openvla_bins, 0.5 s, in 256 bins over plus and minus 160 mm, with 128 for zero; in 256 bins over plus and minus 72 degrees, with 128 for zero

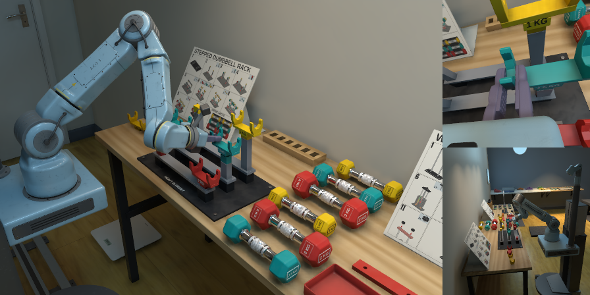R -15 -28 1264, 75 2 66, 61 36 -71, 11. Base. Camera 745, -2 -88 -47

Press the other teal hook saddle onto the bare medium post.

130 136 133 128 127 128 0 128 128 128
